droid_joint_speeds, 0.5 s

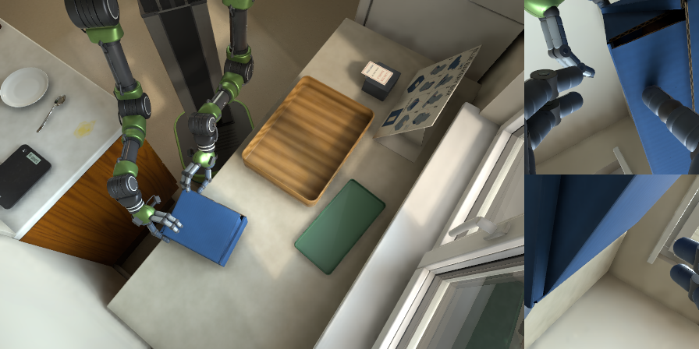R joints 12 13 92 13 -72 -70, 697 -226 911, 71 60 -37, -5 57 82, 97, tips 0 -58 146, 12 56 147, -12 56 146. L joints -35 6 109 -13 -81 -22, 572 -111 954, 72 -60 -35, 3 53 -85, 47, tips 0 34 145, 12 -31 146, -12 -31 147. Torso joints 613. Base. Camera 1046 45 2120, -36 8 -93, 28 96 -3

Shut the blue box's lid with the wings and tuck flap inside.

[0.00, 0.00, 0.00, 0.00, 0.00, 0.00, 0.25, 0.000, 0.002, -0.001, 0.000, 0.000, 0.000, 0.000, 0.000, 0.000, -0.01, 0.16, 0.13, 0.00, -0.28, -0.06, 0.64, 0.000, 0.000, 0.000, 0.000, 0.000, 0.000, 0.000, 0.000, 0.000, 0.000, 0.000, 0.000, 0.000]
